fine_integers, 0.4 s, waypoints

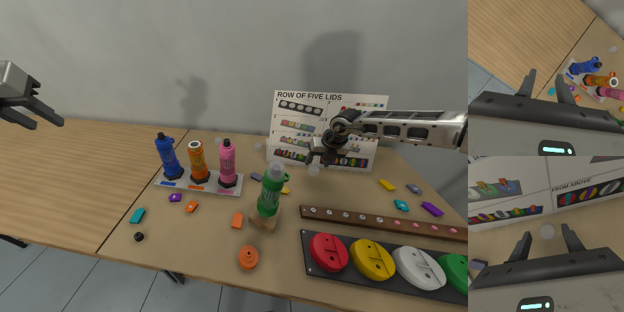R 540 -371 858, 25 -7 -97, -26 -97 0, 60. L 459 365 1112, 49 9 -87, 18 -98 0, 39. Base. Head -5 40. Camera 125 -8 1268, 76 -7 -64, -9 -100 0
53982,-37071,85829,30535,-4017,4012,5970,45942,36454,111222,-29791,-2702,-8013,3867,0,0,0,-942,6984

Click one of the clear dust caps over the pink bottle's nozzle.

53702,-37150,82103,30521,-4016,4018,5970,45906,36488,111214,-29790,-2701,-8013,3867,-1,-3,-4,-935,6984
